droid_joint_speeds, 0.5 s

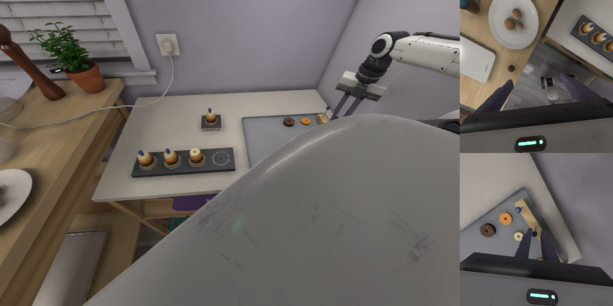R joints 81 111 -92 81 95 -80 47, 203 -703 88, 0 0 -100, -98 -22 0, 23. L joints 132 47 -110 99 119 -97 49, 428 241 317, 0 0 -100, 0 -100 0, 128. Torso joints 337. Base. Head -42 53. Camera 125 -50 517, 45 -40 -80, -67 -74 0

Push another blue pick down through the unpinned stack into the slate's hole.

[-0.01, 0.02, 0.11, 0.02, -0.01, -0.10, 0.01, 0.94, 0.00, 0.00, 0.00, 0.00, 0.00, 0.00, 0.00, 0.00, 0.000, 0.000, 0.000, 0.000, 0.00, 0.00]
